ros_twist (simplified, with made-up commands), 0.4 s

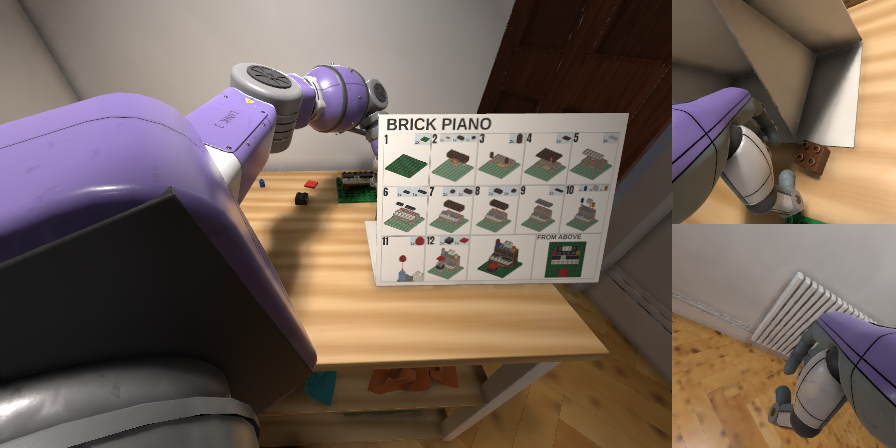R 454 -491 327, 0 0 -100, 76 -65 1, 7, tips 17 31 107, 18 63 108, 6 44 74, -10 40 66. L 538 456 48, 1 0 -100, -15 99 0, 19, tips 17 -23 107, 17 -71 108, 6 -43 74, -10 -40 66. Base. Head 60 40. Camera 171 73 394, 38 66 -64, 87 -50 0

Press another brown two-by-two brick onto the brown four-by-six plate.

right_twist: {linear: {x: 0.000, y: 0.000, z: 0.000}, angular: {x: 0.00, y: 0.00, z: 0.00}}
right_gripper: {position: 0.006}
right_thumb: {thumb_x: 0.000, thumb_y: 0.000, thumb_z: 0.000}
right_index: {index_x: 0.000, index_y: 0.000, index_z: 0.000}
right_middle: {middle_x: 0.000, middle_y: 0.000, middle_z: 0.000}
right_ring: {ring_x: 0.000, ring_y: 0.000, ring_z: 0.000}
left_twist: {linear: {x: -0.003, y: -0.017, z: -0.026}, angular: {x: 0.00, y: -0.01, z: -0.17}}
left_gripper: {position: 0.020}
left_thumb: {thumb_x: 0.000, thumb_y: 0.000, thumb_z: 0.000}
left_index: {index_x: 0.000, index_y: 0.000, index_z: 0.000}
left_middle: {middle_x: 0.000, middle_y: 0.000, middle_z: 0.000}
left_ring: {ring_x: 0.000, ring_y: 0.000, ring_z: 0.000}
cmd_vel: {linear: {x: 0.000, y: 0.000}, angular: {z: 0.000}}
head: {pan: 0.00, tilt: 0.00}
